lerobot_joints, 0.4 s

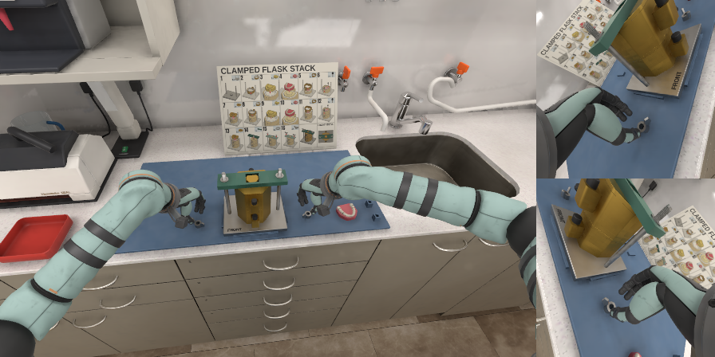R joints 45 60 -54 104 66 -61 50, 505 -218 54, 0 0 -100, 92 39 0, 25, tips 12 19 105, 18 57 106, 3 57 106. L joints 41 26 -34 91 61 -82 35, 535 80 54, 1 -1 -100, -83 56 -1, 24, tips 12 -21 105, 17 -57 106, 3 -57 105. Torso joints 337. Camera 98 -18 581, 70 -15 -69, -20 -98 1
{"right_j1.pos": 44.8, "right_j2.pos": 59.9, "right_j3.pos": -53.6, "right_j4.pos": 104.2, "right_j5.pos": 65.8, "right_j6.pos": -61.1, "right_j7.pos": 50.4, "right_grip.pos": 31, "right_thumb_x.pos": 12.3, "right_thumb_y.pos": 19.5, "right_thumb_z.pos": 104.7, "right_index_x.pos": 17.6, "right_index_y.pos": 56.7, "right_index_z.pos": 105.7, "right_middle_x.pos": 3.0, "right_middle_y.pos": 57.0, "right_middle_z.pos": 105.7, "left_j1.pos": 41.5, "left_j2.pos": 26.2, "left_j3.pos": -34.2, "left_j4.pos": 90.8, "left_j5.pos": 61.1, "left_j6.pos": -81.9, "left_j7.pos": 34.7, "left_grip.pos": 30, "left_thumb_x.pos": 12.2, "left_thumb_y.pos": -20.6, "left_thumb_z.pos": 104.5, "left_index_x.pos": 17.4, "left_index_y.pos": -57.4, "left_index_z.pos": 105.6, "left_middle_x.pos": 2.8, "left_middle_y.pos": -57.1, "left_middle_z.pos": 105.0, "t1.pos": 336.9}

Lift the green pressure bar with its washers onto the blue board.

{"right_j1.pos": 55.2, "right_j2.pos": 64.5, "right_j3.pos": -52.3, "right_j4.pos": 110.2, "right_j5.pos": 77.9, "right_j6.pos": -72.5, "right_j7.pos": 58.8, "right_grip.pos": 69, "right_thumb_x.pos": 12.3, "right_thumb_y.pos": 4.8, "right_thumb_z.pos": 104.7, "right_index_x.pos": 17.6, "right_index_y.pos": 73.0, "right_index_z.pos": 105.7, "right_middle_x.pos": 3.0, "right_middle_y.pos": 73.6, "right_middle_z.pos": 105.8, "left_j1.pos": 48.7, "left_j2.pos": 30.3, "left_j3.pos": -29.9, "left_j4.pos": 96.0, "left_j5.pos": 69.8, "left_j6.pos": -96.6, "left_j7.pos": 48.9, "left_grip.pos": 44, "left_thumb_x.pos": 12.3, "left_thumb_y.pos": -15.6, "left_thumb_z.pos": 104.5, "left_index_x.pos": 17.4, "left_index_y.pos": -62.5, "left_index_z.pos": 105.4, "left_middle_x.pos": 2.9, "left_middle_y.pos": -63.8, "left_middle_z.pos": 104.8, "t1.pos": 336.8}
